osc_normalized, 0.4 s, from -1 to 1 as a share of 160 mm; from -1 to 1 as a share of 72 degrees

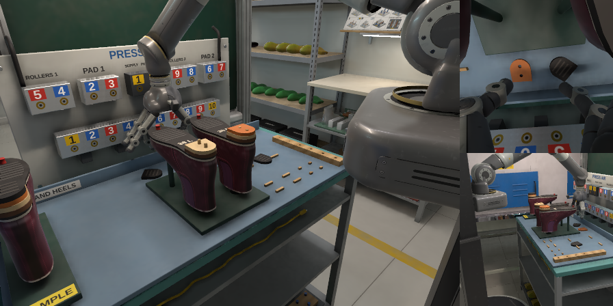R 728 -100 121, 1 -1 -100, 48 87 -1, 76, tips 0 -51 176, 30 124 157, 0 48 178, -30 123 159. Base. Camera 108 547 479, 47 -78 -42, -86 -51 -2

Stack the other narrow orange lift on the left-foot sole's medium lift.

[-0.027, -0.159, -0.353, 0.010, 0.005, -0.009, 0.01, 0.000, 0.000, 0.000, 0.000, 0.000, 0.000, 0.000, 0.000, 0.000, 0.000, 0.000, 0.000, 0.000, 0.000, 0.000]
